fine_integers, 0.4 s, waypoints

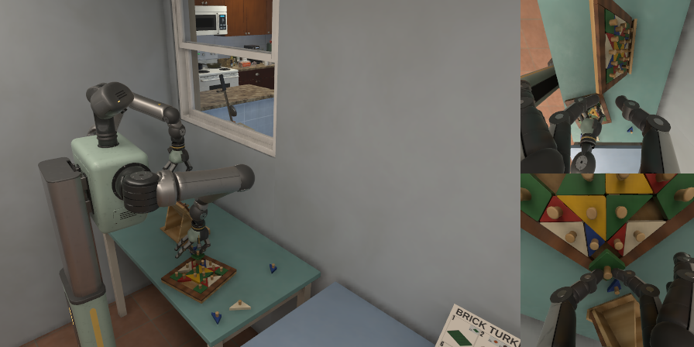R 373 37 74, 3 20 -98, -93 36 5, 10, tips 0 -14 145, 23 95 135, 0 13 147, -23 95 135. L 419 263 344, 0 -1 -100, 100 0 0, 23, tips 0 22 145, 23 -103 129, 0 -19 146, -23 -101 131. Base. Camera -247 -1268 1091, 54 73 -41, 80 -59 1
37262,3662,7393,-16910,24777,2224,968,0,-1420,14480,2303,9467,13536,0,1318,14654,-2303,9453,13512,41915,26325,34377,22158,22262,-104,2340,0,2165,14471,2303,-10297,12866,0,-1945,14621,-2303,-10094,13075,0,0,0

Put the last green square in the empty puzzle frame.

37249,3580,5666,-16673,24713,1922,0,0,-1167,14457,2303,9435,13558,0,867,14484,-2303,9460,13505,41920,26327,34375,22165,22270,-88,2384,0,2128,14461,2303,-10340,12810,0,-1921,14621,-2303,-10264,12961,1,-16,-3
